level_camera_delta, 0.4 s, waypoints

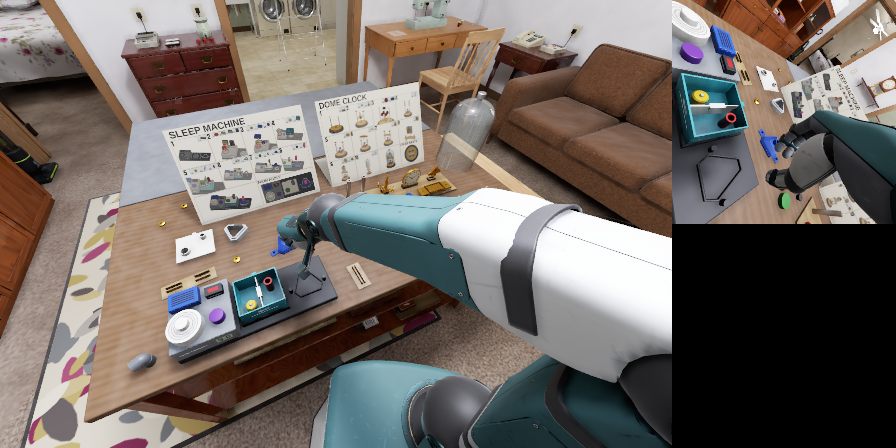R -82 501 354, 12 98 16, -80 0 60, 28, tips 15 26 125, 23 68 126, 6 68 125. Base. Head 7 50. Camera 653, 0 76 65, 100 0 0

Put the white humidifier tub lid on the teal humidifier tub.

R501500500500500500501t500500500i500499499m500500500 B527501535 E501500
